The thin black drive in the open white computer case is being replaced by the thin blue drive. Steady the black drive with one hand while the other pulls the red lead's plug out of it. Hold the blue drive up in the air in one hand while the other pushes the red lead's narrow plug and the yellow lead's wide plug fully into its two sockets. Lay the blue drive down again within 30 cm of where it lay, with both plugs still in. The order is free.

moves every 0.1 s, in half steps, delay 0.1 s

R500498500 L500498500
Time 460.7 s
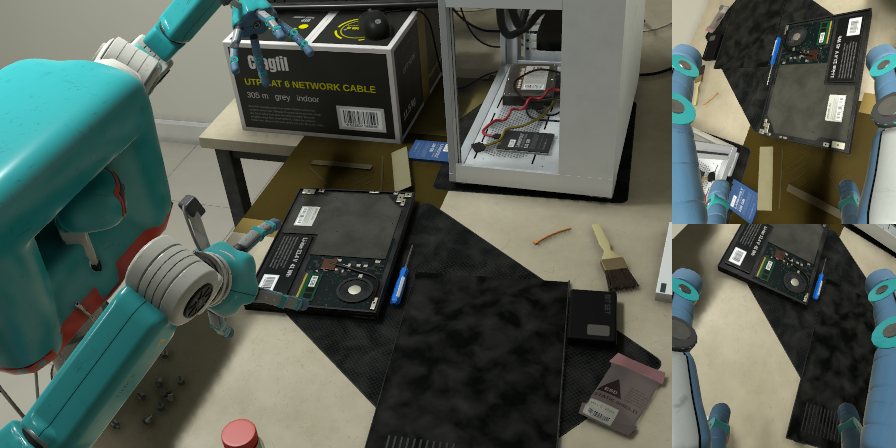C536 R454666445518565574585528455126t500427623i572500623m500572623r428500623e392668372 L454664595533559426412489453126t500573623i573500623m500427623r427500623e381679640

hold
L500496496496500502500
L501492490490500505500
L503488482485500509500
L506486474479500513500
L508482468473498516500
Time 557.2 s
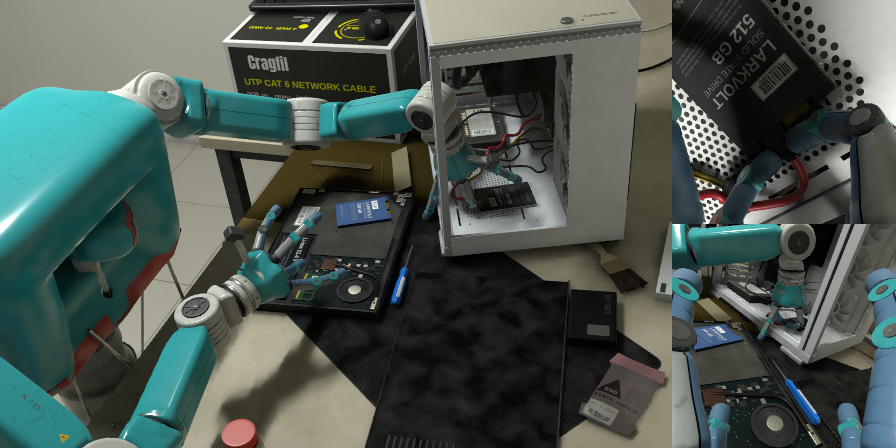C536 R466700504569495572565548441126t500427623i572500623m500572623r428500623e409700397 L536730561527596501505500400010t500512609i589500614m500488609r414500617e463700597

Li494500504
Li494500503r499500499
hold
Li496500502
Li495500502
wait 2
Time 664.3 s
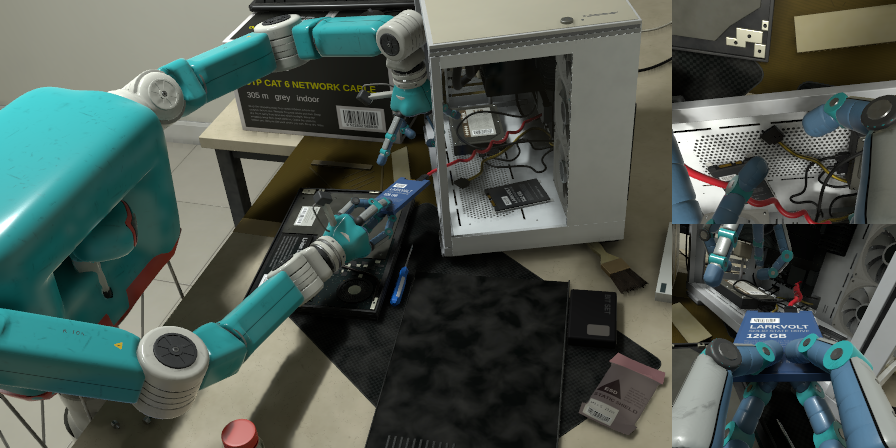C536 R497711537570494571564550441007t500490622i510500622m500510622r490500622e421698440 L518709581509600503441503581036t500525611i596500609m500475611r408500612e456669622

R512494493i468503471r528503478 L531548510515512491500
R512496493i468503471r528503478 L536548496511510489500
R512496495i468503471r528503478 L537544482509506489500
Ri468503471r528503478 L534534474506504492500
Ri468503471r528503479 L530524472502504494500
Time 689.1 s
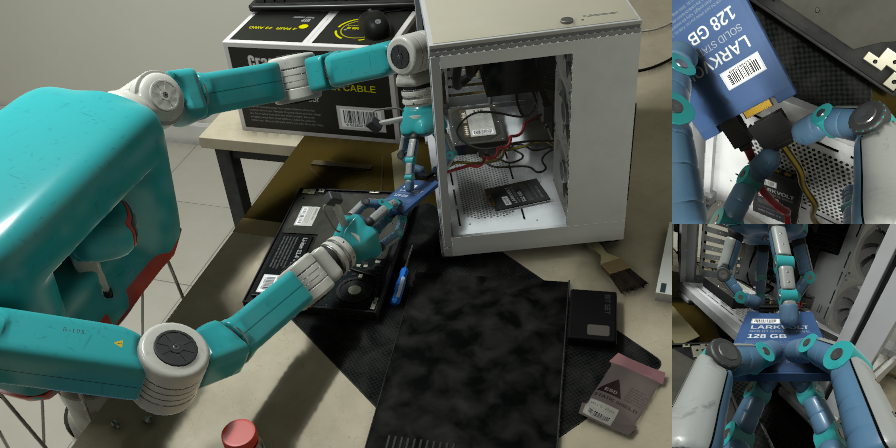C536 R501710535570494571564550441007t500490622i510500622m500510622r490500622e421697440 L518711558504594466415520548016t500516612i575500622m500487611r422500621e460684614

Ri467503469m501469473r527503480 L496498496508500495500
Ri467503469m501469473r527503480 L496496496m500508496r500500499
Ri467503469m501469473r527503480 Lt500494496i499500500m500509494
Ri467503469m501469473r527503480 Lt500493496i499500501m500510494r501500500
Ri467503469m501469473r527503480 Lt500494496i498500501m500509494r503500501
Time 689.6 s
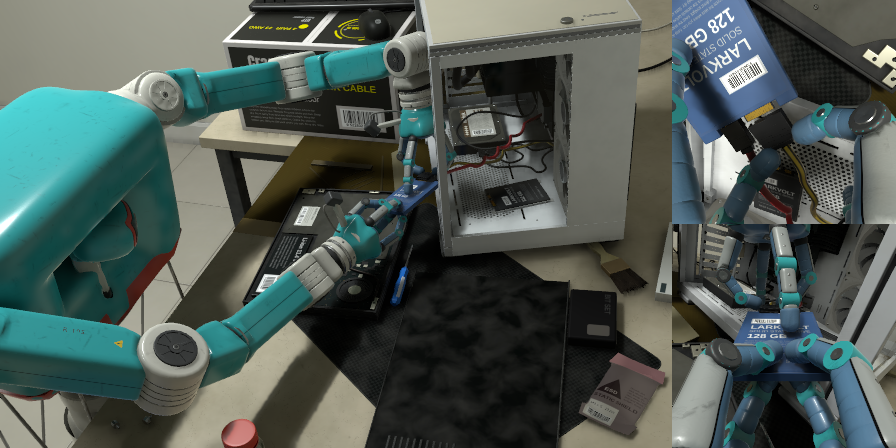C536 R501710535570494571564550441007t500490622i510500622m500510622r490500622e421697440 L518711558506595470415521549016t500516612i577500621m500487612r422500620e460684614

Ri467503469m501469473r527503480 Lt500494497m500508495
Ri467503469m501469473r527503480 L498498498498500496500t500495497i499500500m500507496r501500501
Ri467503469m501469473r527503480 L500500496496500492500i502500499r499500500
Ri467503469m501469473r527503480 L500500498495500492500r498500499
Ri467503469m501469473r527503480 L500498498495502492500i503500499r498500499
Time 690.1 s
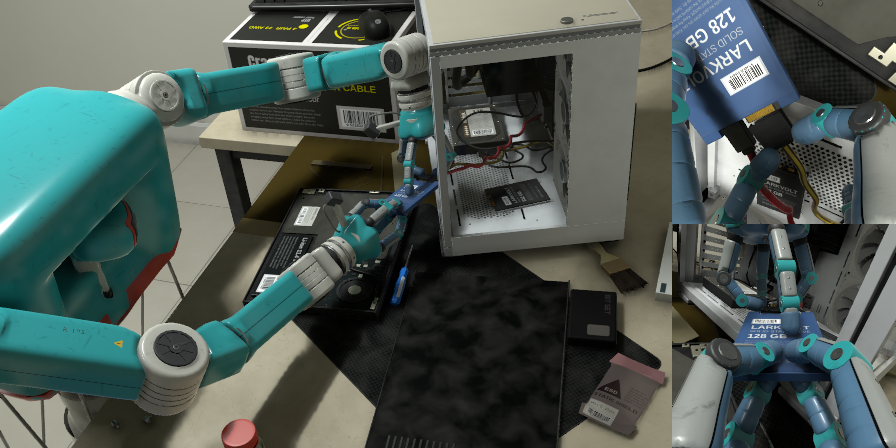C536 R501710535570494571564550441007t500490622i510500622m500510622r490500622e421697440 L519711557510594469416525548016t500516612i577500621m500487612r423500621e459684615

Ri467503469m501469473r527503480 Lt500496497i503500499m500506496r498500499
Ri467503469m501469473r527503480 L498498500r497500499
Ri467503469m501469473r527503480
Ri467503469m501469473r527503480 Lt500495497m500507496
Ri467503469m501469473r527503480 Lt500494496i499500500m500509494r501500500
Ri467503469m501469473r527503480 L498498498500498498500t500493496i498500501m500510494r502500501
Ri467503469m501469473r527503480 L500498496500496498500t500492495i497500501m500511493r503500501
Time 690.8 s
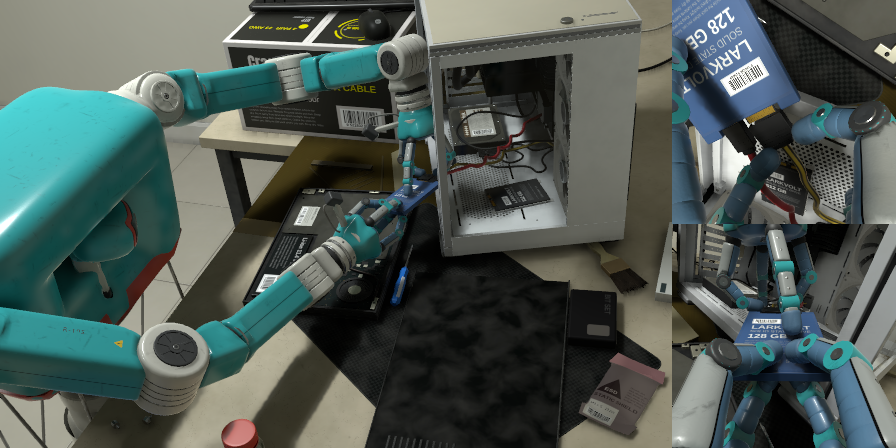C536 R501710535570494571563550441007t500490622i510500622m500510622r490500622e421697440 L519711557512594467417528548016t500516612i580500620m500487612r419500620e458685616

Ri467503469m501469473r527503480 Li497500501m500512492r503500502
Ri467503469m501469473r527503480 Li497500501m500511493r504500502
Ri467503469m501469473r527503480 Lt500494496m500509494
Ri467503469m501469473r527503480 Li498500501
Ri467503469m501469473r527503480
